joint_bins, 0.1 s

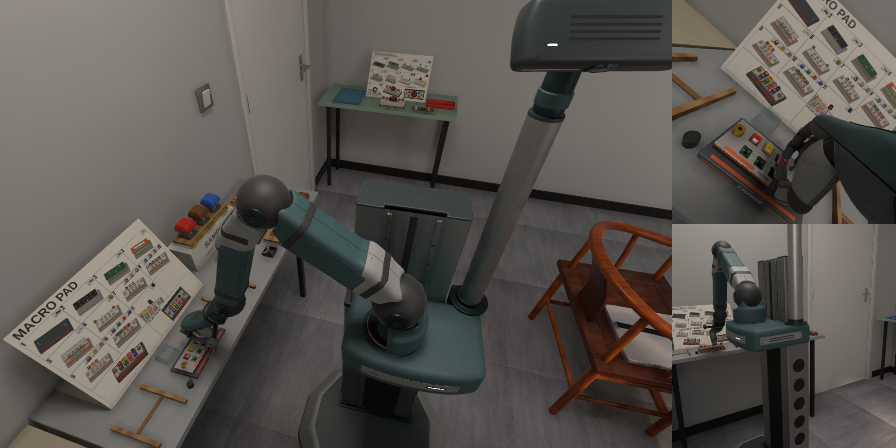R joints 89 45 119 -24 5, 85 -526 781, 5 -5 -100, -6 -100 5, 5, tips 18 32 106, 18 61 108, 7 43 68. Torso joints 617. Base. Camera 520 -32 1691, -74 -16 -65, -22 97 1

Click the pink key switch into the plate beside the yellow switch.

129 127 128 126 126 0 128 127 129 128 129 129 128 128 128 128 128 128 128
